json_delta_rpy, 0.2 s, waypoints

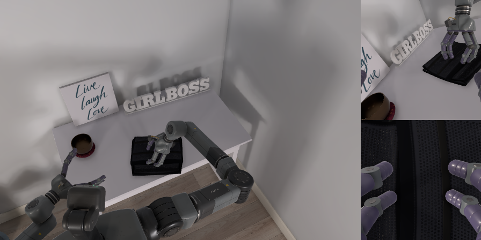R 574 -365 33, 21 45 -87, 92 -40 2, 70, tips 22 -44 176, 22 45 176, -22 44 176, -22 -45 176. L 513 -43 248, 47 -88 -7, -82 -41 -39, 151, tips 22 88 176, 22 -88 176, -22 -88 176, -22 88 176. Camera -354 -99 1468, 58 -27 -77, -44 -90 -1

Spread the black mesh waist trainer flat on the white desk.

{"right": {"position": {"x": 1.6, "y": -0.9, "z": -1.2}, "rotation": {"roll": 0.1, "pitch": 0.1, "yaw": 0.0}, "grip": 0.38, "thumb": {"thumb_x": 0.0, "thumb_y": 4.5, "thumb_z": 0.0}, "index": {"index_x": 0.0, "index_y": -6.0, "index_z": -0.5}, "middle": {"middle_x": 0.0, "middle_y": -6.0, "middle_z": -0.5}, "ring": {"ring_x": 0.0, "ring_y": 6.0, "ring_z": -0.5}}, "left": {"position": {"x": 0.1, "y": -0.1, "z": 0.0}}}
